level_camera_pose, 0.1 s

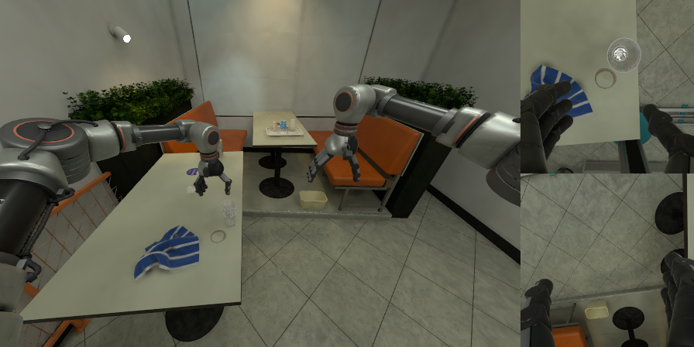R 242 314 484, 0 100 0, -99 0 13, 126, tips 0 -75 145, 23 74 147, 0 74 147, -23 74 147. L -182 429 556, -2 100 4, 99 2 -13, 83, tips 0 52 145, 23 -49 147, 0 -49 147, -23 -49 147. Base. Camera 677, 0 53 85, 100 0 0
R560578371500600500401500513126t500500500i500500500m500500500r500500500 L454607389498600504599502487083t500500500i500500500m500500500r500500500 B500500500

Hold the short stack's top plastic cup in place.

L456609391498600504599502487064t500487500i500510500m500511500r500511500
